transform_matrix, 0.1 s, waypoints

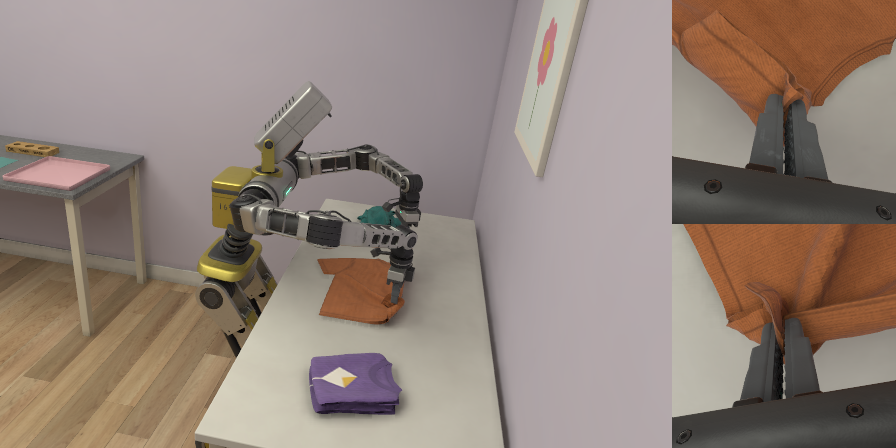R 509 -172 856, 0 0 -100, 15 99 0, 4. L 506 105 926, 0 -1 -100, -37 93 -1, 4. Base. Camera 514 -1608 1735, -13 90 -41, 98 18 8
right matrix: -0.989 0.150 0.000 0.509 0.150 0.989 0.001 -0.172 0.000 0.001 -1.000 0.856; gripper: 0.004
left matrix: -0.927 -0.374 -0.002 0.506 -0.374 0.927 -0.007 0.105 0.004 -0.006 -1.000 0.926; gripper: 0.004
base: 0.000 0.000 0.000

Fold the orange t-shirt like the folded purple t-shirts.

right matrix: -0.989 0.150 0.001 0.519 0.150 0.989 -0.003 -0.174 -0.002 -0.003 -1.000 0.855
left matrix: -0.933 -0.360 0.008 0.520 -0.360 0.933 0.001 0.106 -0.007 -0.002 -1.000 0.928; gripper: 0.005
